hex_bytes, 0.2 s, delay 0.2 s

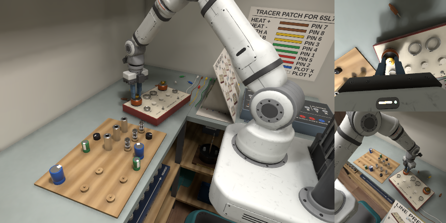R -122 441 860, 0 100 0, 71 0 71, 23. Base. Camera 537, 3 52 85, 100 -6 0

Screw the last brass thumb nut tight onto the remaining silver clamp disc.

8038048017F37EED5DE08800800800
